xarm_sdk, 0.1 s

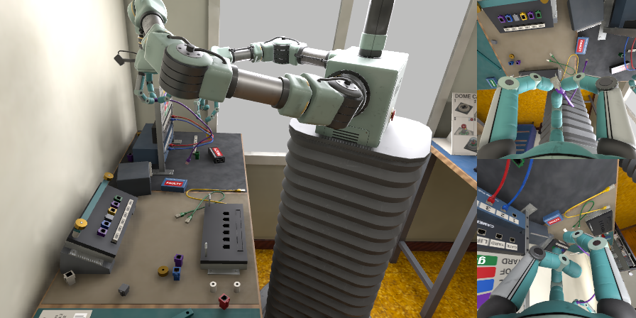R 580 16 218, -11 54 -83, -80 45 40, 30, tips 0 28 102, 18 10 147, -18 11 147. L 523 326 374, -3 1 -100, 83 -55 -3, 14, tips 0 16 131, 12 -7 131, -13 -7 132. Base. Camera -113 997 697, 41 -77 -48, -87 -49 5
right.set_servo_cartesian([580.0, 16.4, 218.1, 154.6, 22.4, -129.6])
right.set_gripper_position(182)
right.move_thumb(0.0, 27.9, 101.9)
right.move_index(17.6, 10.4, 146.6)
right.move_middle(-18.2, 10.9, 146.7)
left.set_servo_cartesian([523.3, 325.7, 374.4, -178.2, 0.4, 56.5])
left.set_gripper_position(84)
left.move_thumb(0.0, 16.3, 131.5)
left.move_index(12.4, -6.7, 131.5)
left.move_middle(-13.1, -7.0, 131.7)
base.move(0.0, 0.0, 0.0)

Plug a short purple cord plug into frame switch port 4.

right.set_servo_cartesian([580.0, 16.4, 218.0, 154.5, 22.5, -129.6])
right.set_gripper_position(185)
right.move_thumb(0.0, 27.8, 101.9)
right.move_index(17.8, 11.1, 147.2)
right.move_middle(-18.3, 11.4, 146.9)
left.set_servo_cartesian([524.1, 325.5, 374.7, -178.5, 0.1, 56.4])
left.set_gripper_position(0)
left.move_thumb(0.0, 10.3, 128.5)
left.move_index(11.1, -4.6, 130.9)
left.move_middle(-9.0, -1.1, 127.7)
